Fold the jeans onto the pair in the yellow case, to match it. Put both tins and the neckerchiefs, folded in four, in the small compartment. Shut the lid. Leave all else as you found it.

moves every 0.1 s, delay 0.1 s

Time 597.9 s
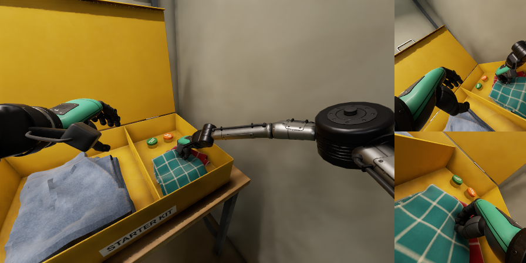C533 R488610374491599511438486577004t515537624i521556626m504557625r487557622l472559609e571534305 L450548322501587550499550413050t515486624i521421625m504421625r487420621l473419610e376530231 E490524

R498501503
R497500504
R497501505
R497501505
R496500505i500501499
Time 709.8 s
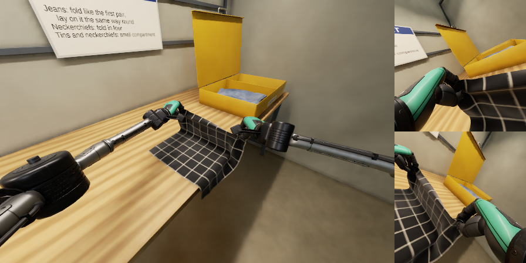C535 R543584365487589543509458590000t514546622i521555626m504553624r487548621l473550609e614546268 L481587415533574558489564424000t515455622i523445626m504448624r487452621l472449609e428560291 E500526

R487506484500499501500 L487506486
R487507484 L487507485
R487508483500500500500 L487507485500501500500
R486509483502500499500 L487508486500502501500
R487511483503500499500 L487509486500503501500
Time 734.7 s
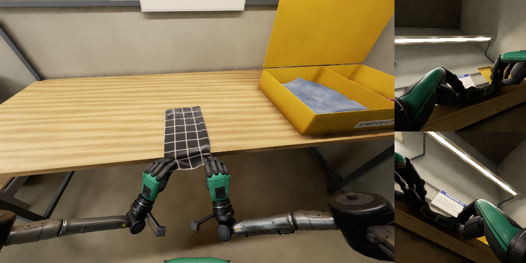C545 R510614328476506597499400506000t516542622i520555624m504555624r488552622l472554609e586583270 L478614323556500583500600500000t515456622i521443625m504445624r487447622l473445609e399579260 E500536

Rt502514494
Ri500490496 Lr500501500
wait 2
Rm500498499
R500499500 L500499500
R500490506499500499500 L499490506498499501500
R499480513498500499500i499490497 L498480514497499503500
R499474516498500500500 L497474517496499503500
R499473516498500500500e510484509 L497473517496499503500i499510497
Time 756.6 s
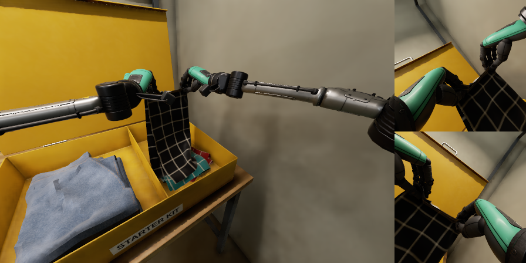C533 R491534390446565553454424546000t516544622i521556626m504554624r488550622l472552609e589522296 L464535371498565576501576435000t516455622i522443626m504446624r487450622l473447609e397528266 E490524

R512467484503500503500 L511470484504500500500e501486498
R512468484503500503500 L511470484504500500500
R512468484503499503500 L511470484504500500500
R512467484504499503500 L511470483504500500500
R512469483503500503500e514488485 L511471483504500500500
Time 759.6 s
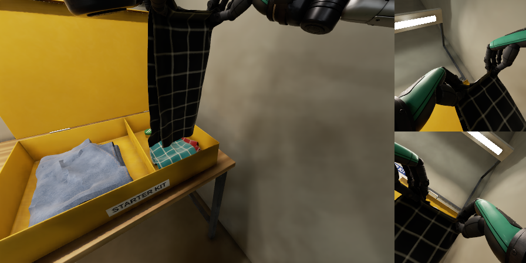C532 R511485360437547562467412533000t516544622i521556626m504554624r488550622l472552609e610504269 L484486341498547588501588453000t516455622i522443626m504446624r487450622l473447609e404506265 E490524

B463483501
B472488501
B484494501
hold
hold
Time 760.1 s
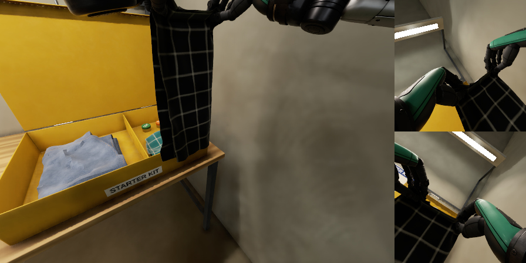C532 R511485360437546562467411532000t516544622i521556626m504554624r488550622l472552609e609504270 L484486341498547588501588453000t516455622i522443626m504446624r487450622l473447609e404506265 E490524

hold
hold
hold
hold
hold
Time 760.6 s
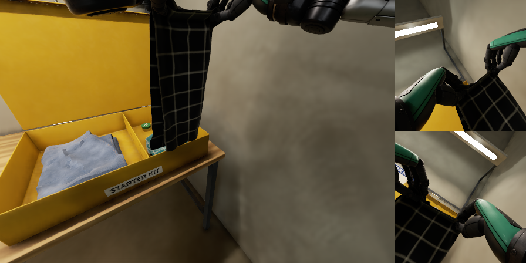C533 R511485360437547562467412533000t516544622i521556626m504554624r488550622l472552609e610504269 L484486341498547588501588453000t516455622i522443626m504446624r487450622l473447609e404506265 E490524

hold
hold
hold
L501499499
hold
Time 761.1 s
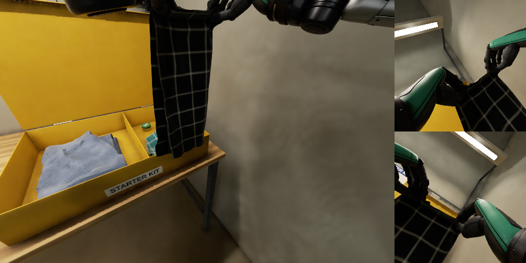C533 R510485360437547562466412533000t516544622i521556626m504554624r488550622l472552609e610504269 L484486341498547588501588453000t516455622i522443626m504446624r487450622l473447609e404506264 E490524

hold
hold
hold
hold
hold
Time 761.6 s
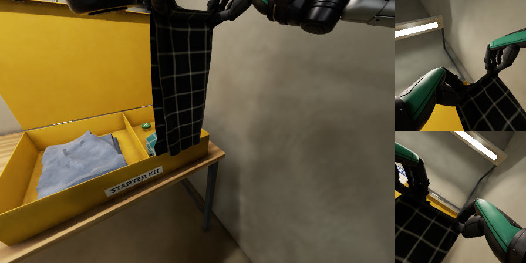C533 R511485360437547562466412533000t516544622i521556626m504554624r488550622l472552609e610504269 L484486341498547588501588453000t516455622i522443626m504446624r487450622l473447609e404506264 E490524

hold
hold
hold
hold
hold
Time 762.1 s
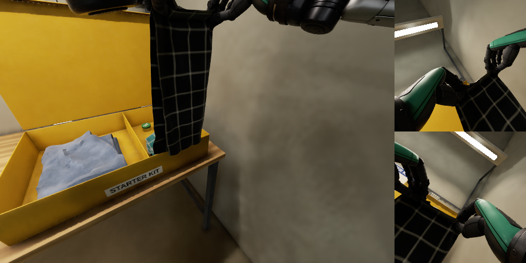C533 R511485360437547562466412533000t516544622i521556626m504554624r488550622l472552609e610504269 L484486341498547588501588453000t516455622i522443626m504446624r487450622l473447609e404506264 E490524

hold
hold
hold
hold
hold
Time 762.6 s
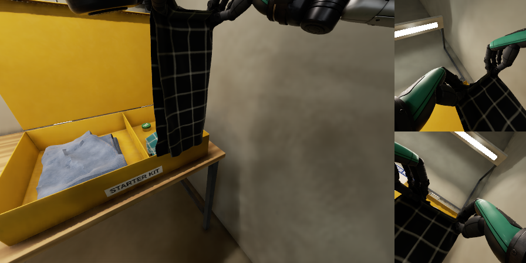C533 R511485360437547562466412533000t516544622i521556626m504554624r488550622l472552609e610504269 L484486341498547588501588453000t516455622i522443626m504446624r487450622l473447609e404506264 E490524

hold
hold
hold
hold
R506507494499502499500 L503508498499501500500
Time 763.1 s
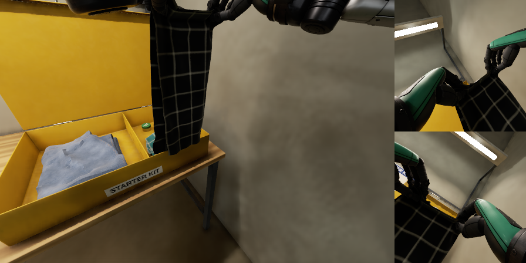C533 R511485360437547562466412533000t516544622i521556626m504554624r488550622l472552609e610504269 L484486341498547588501588453000t516455622i522443626m504446624r487450622l473447609e404506264 E490524

R512514489499503499500e514515492 L507515497498502500500
R514517487499504499500e516522493 L509519496498503500500
R514519488498504498500e515523493 L509519496498503500500
R512521489498504498500e513523494 L506521497497502500500
R509521490498503498500e512522494 L505522498497502501500
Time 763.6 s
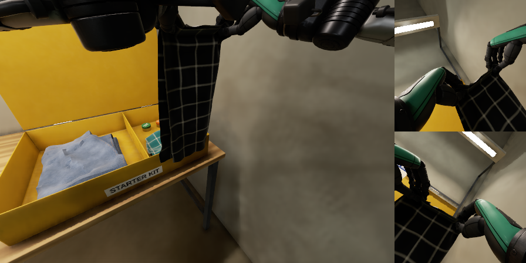C533 R517495354443550565467414538000t516544622i521556626m504554624r488550622l472552609e617515265 L488496339502550586499586450000t516455622i522443626m504446624r487450622l473447609e404509266 E490524

R507521493498503498500e508516495 L504523499497503501500
R505523495498504498500 L503523499497503500500
R503525497498503498500 L501524499497501500500
R502526498498501498500 L500526500497500500500e498507502
R502527499497500498500 L500529500496500500500e499507502
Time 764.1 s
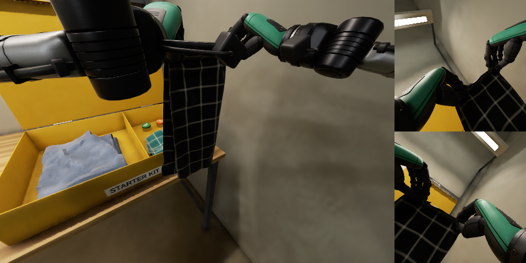C533 R520508352448555565466416543000t516544622i521556626m504554624r488550622l472552609e621522263 L490509338505555584497584445000t516455622i522443626m504446624r487450622l473447609e403514267 E490524

R501529499497500497500 L500530500496500500500e498508502
R501531499497500497500 L500532500496500501500
R501531500497500497500 L499531500496500501500
R500531500497499498500 L499532500496500500500
R501531499497499498500 L499531500496500500500
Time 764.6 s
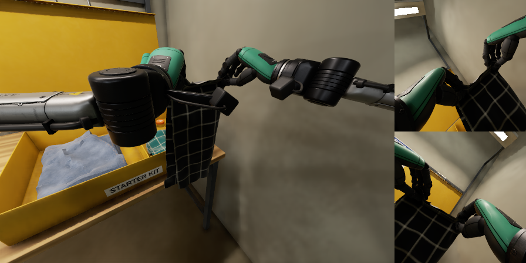C533 R520524352450560562462420547000t516544622i521556626m504554624r488550622l472552609e622527263 L491526338505560580497580440000t516455622i522443626m504446624r487450622l473447609e402520269 E490524

R501530499497500497500 L499531500496499501500e500509503
R500529500498500497500 L500529500496499501500e501507503
R500529501498500498500 L499529501496499500500e500510503
R499529502498499498500 L498529502497499500500e500512503
R498529503498499498500 L498530503497499500500e500512503
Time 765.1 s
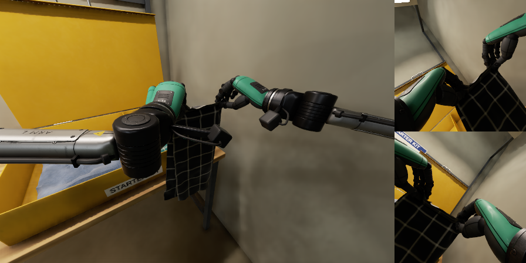C533 R520541353452565559459424550000t516544622i521556626m504554624r488550622l472552609e622531264 L490542339504565576497576435000t516455622i522443626m504446624r487450622l473447609e403525271 E490524

R497528505498499498500 L497529504497499500500e501512503
R496527507498499499500 L496527505498499501500e500511502
R495525509499499499500 L496526506498498501500e502510503
R495520510499499498500 L495521506497498500500
R494516510498498498500 L494517507
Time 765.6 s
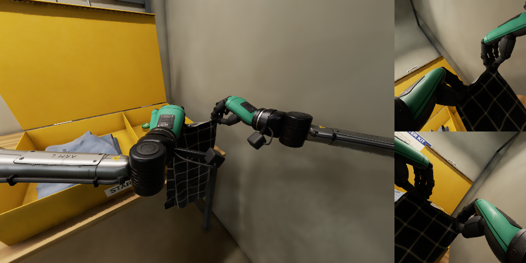C533 R518555357453568556456427552000t516544622i521556626m504554624r488550622l472552609e620533269 L489556341502568573498573432000t516455622i522443626m504446624r487450622l473447609e403531272 E490524

R492512512499498500500 L493513509499499500500
R491510514501498501500 L492511511
R490508517501498501500 L490509514501498501500
R488507519501498501500 L488507516
R485505522502498501500 L486506518501499500500e496501497
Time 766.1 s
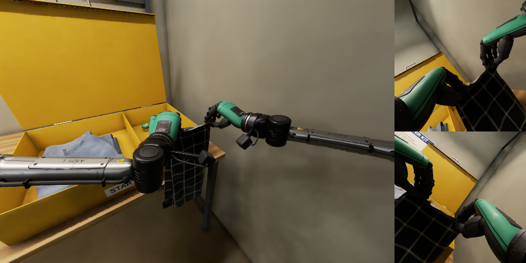C533 R512560365450569553454427551000t516544622i521556626m504554624r488550622l472552609e614536277 L485561348500568573499573432000t516455622i522443626m504446624r487450622l473447609e402534272 E490524

R483504524502498501500 L484506520501499500500e495500496
R482503526501498501500 L482504523501498500500e494502496
R482501525501498501500 L482502523e496502497
R489501516 L488502514501499500500
R496498506 L495499505
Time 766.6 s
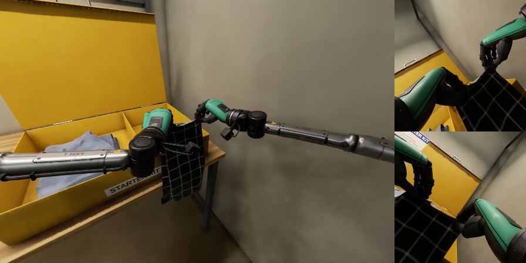C533 R504562377447567552453426548000t516544622i521556626m504554624r488550622l472552609e605540287 L477563358499567574501574433000t516455622i522443626m504446624r487450622l473447609e401535270 E490524

hold
hold
hold
hold
hold
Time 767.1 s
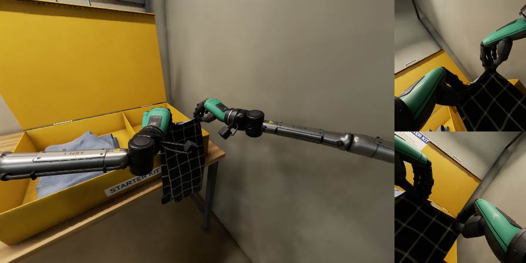C533 R504562377447567553453426548000t516544622i521556626m504554624r488550622l472552609e605540287 L477563359499567574501574433000t516455622i522443626m504446624r487450622l473447609e400535271 E490524

hold
hold
hold
hold
hold
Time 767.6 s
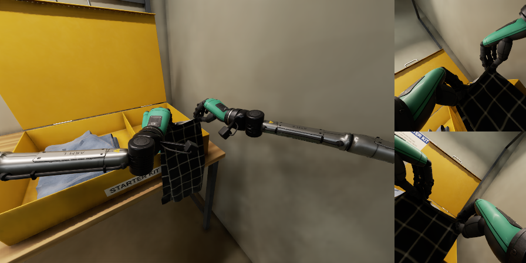C533 R504562377447567553453426548000t516544622i521556626m504554624r488550622l472552609e605540287 L477563359499567574501574433000t516455622i522443626m504446624r487450622l473447609e400535271 E490524

hold
hold
hold
B502501500
B508504500
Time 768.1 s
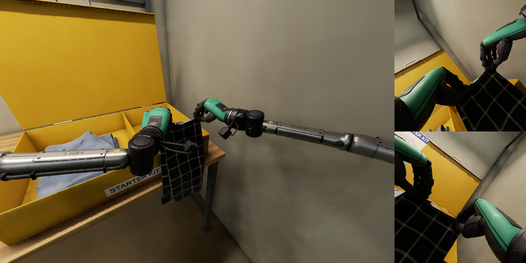C533 R504562377447567553453426548000t516544622i521556626m504554624r488550622l472552609e605540288 L477562359499567575501575433000t516455622i522443626m504446624r487450622l473447609e400535271 E490524

B514507500
B520509500
B526512500
B531514500
B534515500
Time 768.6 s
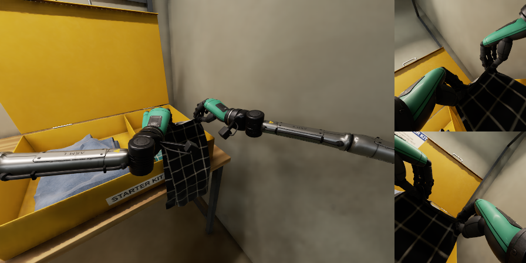C533 R504562377447567553453426548000t516544622i521556626m504554624r488550622l472552609e605540288 L477562359499567575501575433000t516455622i522443626m504446624r487450622l473447609e400535271 E490524

B536516500
B536517500
B536517500
B534516500
B531514500
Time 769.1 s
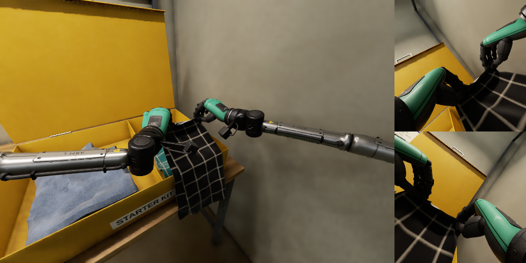C533 R504562377448567553453426548000t516544622i521556626m504554624r488550622l472552609e605540287 L477563358499567574501574433000t516455622i522443626m504446624r487450622l473447609e401535270 E490524

B527512500
B522510500
B516508500
B509505500
hold
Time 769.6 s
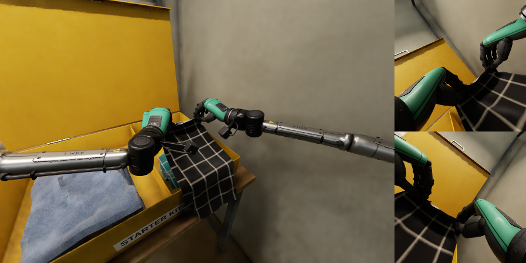C533 R504562377448567552453426548000t516544622i521556626m504554624r488550622l472552609e605540287 L477563358499567574501574433000t516455622i522443626m504446624r487450622l473447609e401535270 E490524

hold
hold
hold
hold
hold
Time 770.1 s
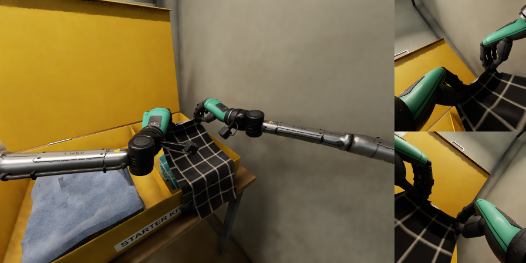C533 R504562377447567553453426548000t516544622i521556626m504554624r488550622l472552609e605540287 L477563359499567574501574433000t516455622i522443626m504446624r487450622l473447609e400535270 E490524

hold
hold
R500499500
R500500500 L500500500
hold
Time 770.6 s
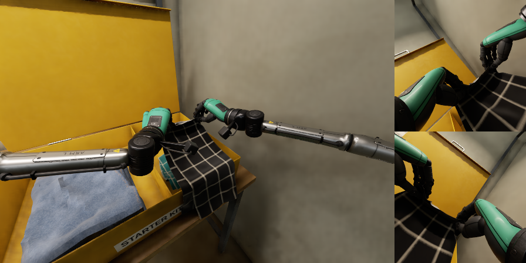C533 R504562377447567553453426548000t516544622i521556626m504554624r488550622l472552609e605540288 L477563359499567574501574433000t516455622i522443626m504446624r487450622l473447609e400535271 E490524

hold
hold
R500498500 L499499500
R497494505 L496495504
R494490509499500499500 L493491509499500500500
R493488511 L492489511
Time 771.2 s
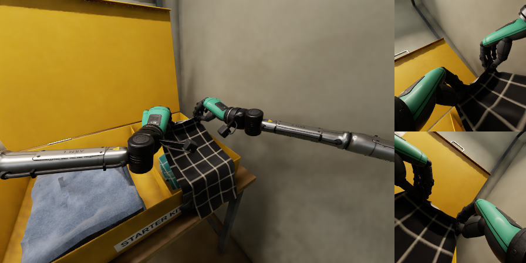C533 R502560379448567552453426548000t516544622i521556626m504554624r488550622l472552609e603538289 L476561360499567574501574433000t516455622i522443626m504446624r487450622l473447609e400534270 E490524

R493488512 L492488511499500500500
R494489512 L492488511499500500500
R494489511500500499500 L492488511
R494489511 L492489511499500500500
R493488511499500499500 L492489511e500491499
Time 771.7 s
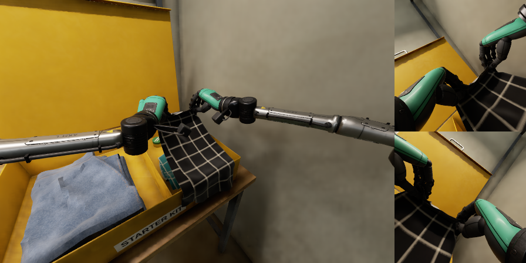C533 R499554385448568552452427548000t516544622i521556626m504554624r488550622l472552609e597531293 L472555367499569573501573431000t516455622i522443626m504446624r487450622l473447609e399532270 E490524

R493489511 L492488510499500500500
R494488511 L492488510
R494488510 L492487510
R494488510 L492487510
R493487510 L492487510
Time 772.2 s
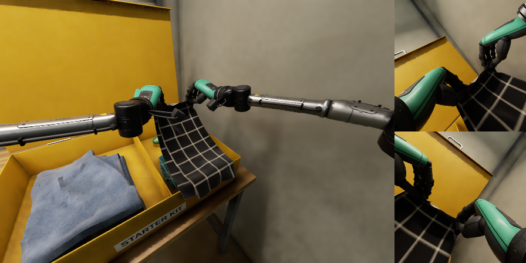C533 R495548391448569551451428549000t516544622i521556626m504554624r488550622l472552609e591525296 L468549372499569572501572431000t516455622i522443626m504446624r487450622l473447609e400528269 E490524

R494487510 L492486510
R494487510 L492486510
R493489510 L493488509
R493491510 L493491509
R493495510 L492494510
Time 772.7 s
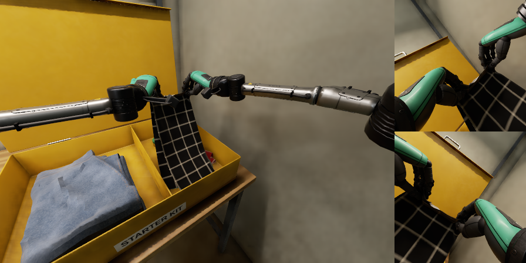C533 R491542396449569551451428549000t516544622i521556626m504554624r488550622l472552609e583521299 L464543378499569572501572431000t516455622i522443626m504446624r487450622l473447609e400527269 E490524

R493501511500500499500 L492500511499500500500e502497501
R493507511 L491506511
R494511511499501499500 L491510510499500500500
R494513510499501499500 L493513509499500500500
R494513508499500499500 L493513508499500500500
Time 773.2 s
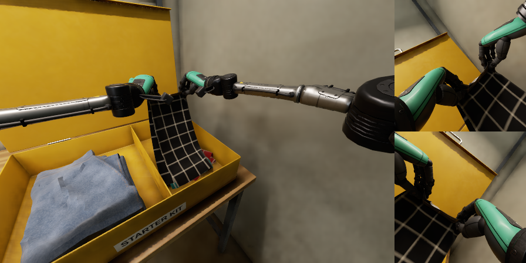C533 R487546402450571550450429550000t516544622i521556626m504554624r488550622l472552609e576523302 L460547383499571571501571429000t516455622i522443626m504446624r487450622l473447609e401528270 E490524

R496513507499500499500 L494513507498500500500
R497513506499500499500 L495514506
R497514505499500499500 L496514505498500501500
R497514504499500498500 L496514504e502502502
R498514504 L496515504498499500500
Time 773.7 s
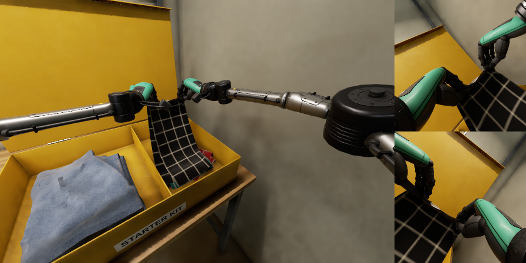C533 R485553405451573548448432551000t516544622i521556626m504554624r488550622l472552609e571527304 L458554387499573569500569427000t516455622i522443626m504446624r487450622l473447609e402530271 E490524

R498514504499501499500 L496514503
R498515503499501499500 L497515503498500500500
R499515502499500499500 L498515502
R499515502499500499500 L498515501498500500500
R500515502499500499500 L498515501498500500500
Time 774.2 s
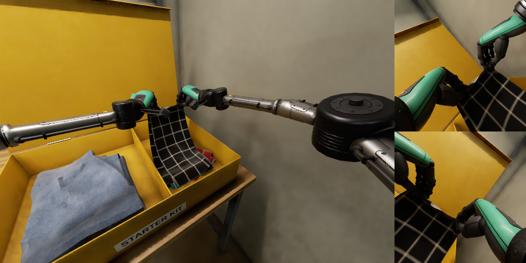C533 R484561407453575547447434553000t516544622i521556626m504554624r488550622l472552609e567531305 L457562388499575566501566425000t516455622i522443626m504446624r487450622l473447609e403534272 E490524

R500515501499500499500 L498515501
R500516501499500498500 L499516501498500500500
R500514501 L499515500e503503503
R501509500 L499509500
hold
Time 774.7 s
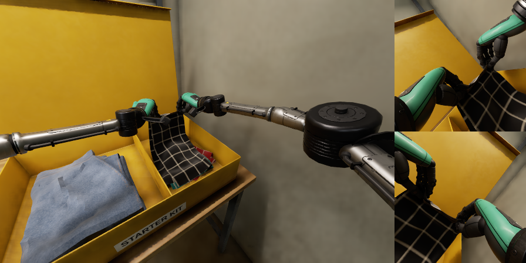C533 R483569407454576545446435554000t516544622i521556626m504554624r488550622l472552609e566535305 L457570389500576565501565424000t516455622i522443626m504446624r487450622l473447609e404536273 E490524

L500500499
hold
hold
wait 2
R505505493499500499500 L504503493499500501500
R509509486 L508507486498500501500
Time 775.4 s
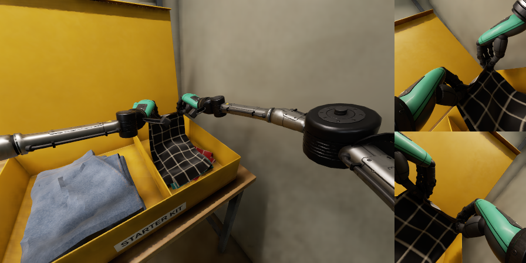C533 R483569407454576545446436554000t516544622i521556626m504554624r488550622l472552609e567535305 L457570388500576564501564424000t516455622i522443626m504446624r487450622l473447609e403536273 E490524

R512510483499500498500 L510509483497500500500
R512509483498500498500 L511508483497500500500
R512508483498501498500 L510507483
R511508483498501498500 L509507484498500500500e498498498
R511506483 L509506484497501500500
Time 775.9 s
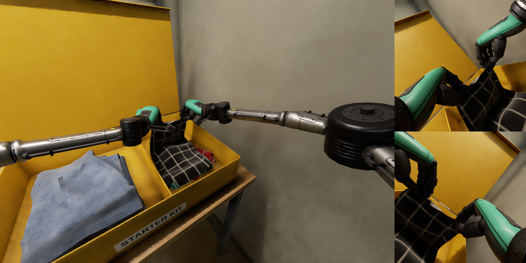C533 R489575398457579544444439556000t516544622i521556626m504554624r488550622l472552609e578533303 L463575380500579561501561421000t516455622i522443626m504446624r487450622l473447609e402537272 E490524

R511505484498500499500 L510505484497501500500
R512507483498501498500 L510507484497501500500
R512506484498501498500 L509507485497500500500
R512507483498501498500 L509507484497500500500
R512508482498501498500 L510508483498501500500
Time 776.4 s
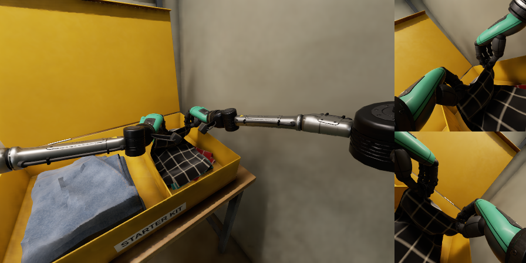C533 R495579390460582542444442559000t516544622i521556626m504554624r488550622l472552609e586531299 L468579371500582557500557418000t516455622i522443626m504446624r487450622l473447609e401538271 E490524

R512509482498501498500 L510510483498501500500e500500500
R512510483498500498500 L511511483497501501500
R512511483498500498500 L511511483497501501500
R512511483498501498500e511495493 L510511484497501500500
R512510484498501498500 L509511485497501500500
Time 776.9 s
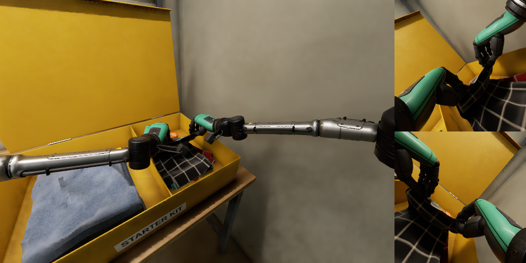C533 R501585380463584539442446561000t516544623i521556626m504554624r488550622l472552609e593529295 L473585362501584554498554416000t516455622i522443626m504446624r487450622l473447609e401539271 E490524

R511510484498501498500 L509511485497501500500
R510510485 L509510485
R510510486498501499500 L508510486497500500500
R510510486498501498500 L508511487497501500500
R509509488498501498500 L507510488497501501500e502500502
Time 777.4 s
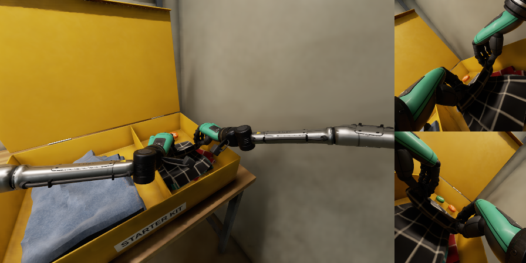C533 R506591372466586537442450564000t516544623i521556626m504554624r488550622l472552609e598529292 L478590355502587550498550413000t516455622i522443626m504446624r487450622l473447609e402542272 E490524

R505506492 L504506492e502498502
hold
L500500499500500500500
hold
hold
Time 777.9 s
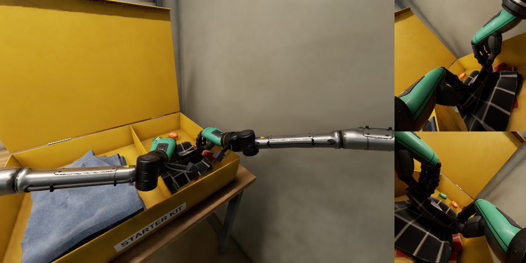C533 R507593369467587536442451565000t516544623i521556626m504554624r488550622l472552609e600529291 L480593352502587549497549413000t516455622i522443626m504446624r487450622l473447609e402542272 E490524

hold
hold
R504502495500499499500 L502502495
R507505490 L506505490499499500500
R509506489499499499500 L508507487498499500500
R509505489 L508506487
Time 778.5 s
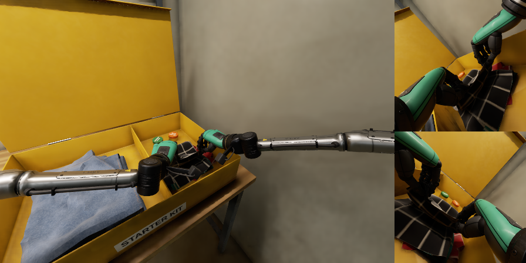C533 R509595366468588535440452565000t516544623i521556626m504554624r488550622l472552609e602530289 L482594349502588548498548412000t516455622i522443626m504446624r487450622l473447609e403543273 E490524

R508505490499499499500 L507507488499499500500
R507506490 L507507489499498500500
R508506491499499499500 L507506489498498501500e506502504
R508505491 L507505490e506499504
R505503495 L504503493
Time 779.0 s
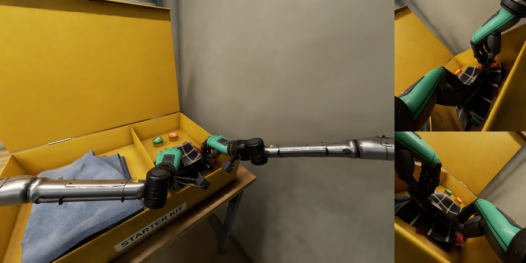C533 R513598361468589533439454564000t516544623i521556626m504554624r488550622l472552609e606531286 L486598343500589546499546411000t516455622i522443626m504446624r487450622l473447609e406545274 E490524

R502501498
hold
hold
hold
L500500500
hold
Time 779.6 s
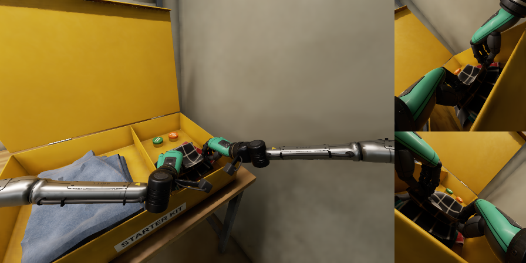C533 R513599360468589533439454565000t516544623i521556626m504554624r488550622l472552609e606531286 L486598342500589546499546411000t516455622i522443626m504446624r487450622l473447609e406545274 E490524

R502499499 L500500498
R504499496 L502500495
R504499496t502513494i499488495 L503500495t501487495i498511496l499500500
R503499498t501506498i499493498m500499500r500503500l500503500 Lt500495498i499507497m500501499r500497500l499497500
Rt500495501i499500499m500503501r500508500l500508500 Lt499506501i499501499m500496501r500493500l499493500
